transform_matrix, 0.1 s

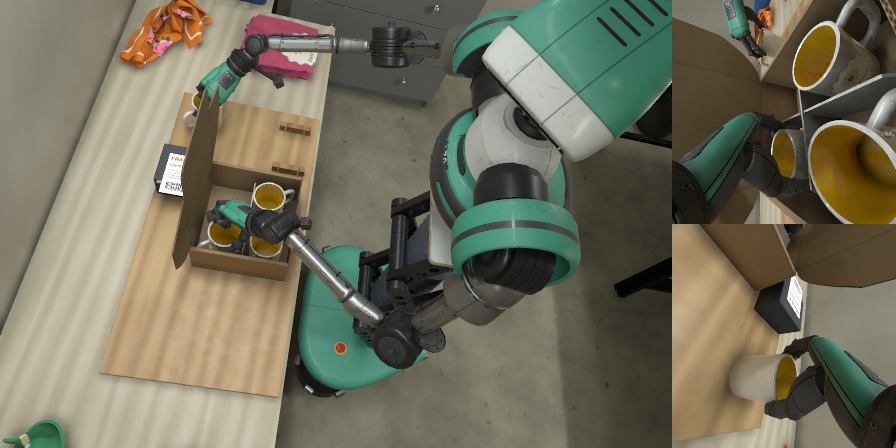R 621 -303 98, 48 -15 -87, 30 95 1, 71, tips 16 4 125, 24 89 125, 6 90 125, -10 43 56, -22 41 51. L 499 63 103, 42 27 -87, -52 85 1, 74, tips 15 -2 124, 23 -92 125, 6 -91 125, -10 -43 56, -22 -41 51. Base. Camera 394 569 1242, -12 -45 -88, -98 -11 19
right matrix: -0.826 0.302 0.476 0.621 0.265 0.953 -0.146 -0.303 -0.498 0.006 -0.867 0.098; gripper: 0.071; thumb: 0.016 0.004 0.125; index: 0.024 0.089 0.125; middle: 0.006 0.090 0.125; ring: -0.010 0.043 0.056; little: -0.022 0.041 0.051
left matrix: -0.745 -0.519 0.420 0.499 -0.446 0.855 0.266 0.063 -0.497 0.011 -0.868 0.103; gripper: 0.074; thumb: 0.015 -0.002 0.124; index: 0.023 -0.092 0.125; middle: 0.006 -0.091 0.125; ring: -0.010 -0.043 0.056; little: -0.022 -0.041 0.051
base: 0.000 0.000 0.000

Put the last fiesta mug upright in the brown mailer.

right matrix: -0.827 0.302 0.475 0.621 0.264 0.953 -0.145 -0.303 -0.497 0.006 -0.868 0.101; gripper: 0.056; thumb: 0.019 0.052 0.114; index: 0.022 0.063 0.122; middle: 0.006 0.065 0.120; ring: -0.010 0.044 0.055; little: -0.021 0.040 0.052
left matrix: -0.745 -0.519 0.419 0.499 -0.445 0.855 0.267 0.064 -0.497 0.013 -0.868 0.103; gripper: 0.077; thumb: 0.015 -0.001 0.124; index: 0.023 -0.094 0.125; middle: 0.006 -0.093 0.125; ring: -0.011 -0.043 0.056; little: -0.021 -0.041 0.051
